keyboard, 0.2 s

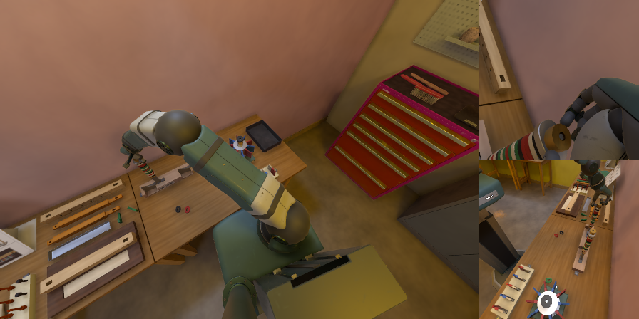R -491 688 435, 2 100 5, -90 -1 43, 20, tips 16 22 107, 17 71 108, 6 44 70. Base. Camera 978, 0 84 54, 100 0 0

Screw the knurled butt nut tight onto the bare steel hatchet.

> r1 w2 i8 q11 l3 x5 thumb 1 5 0 index 2 -5 0 middle 0 0 3
